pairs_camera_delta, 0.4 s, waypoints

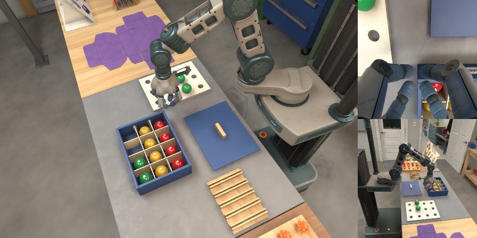R -46 -72 1046, 6 58 82, -37 77 -52, 20, tips 0 -20 158, 19 0 158, 0 19 157, -19 0 157. Base. Camera 931, -7 -57 -82

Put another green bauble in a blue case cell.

position x=+70 y=-110 z=+94 rotation rx=+0.2 ry=+0.3 rz=-0.2 grip=+1 thumb thumb_x=+0 thumb_y=+0 thumb_z=+0 index index_x=+0 index_y=+0 index_z=+0 middle middle_x=+0 middle_y=+0 middle_z=+0 ring ring_x=+0 ring_y=+0 ring_z=+0 | base forward=+0 left=+0 turn_left=+0.0
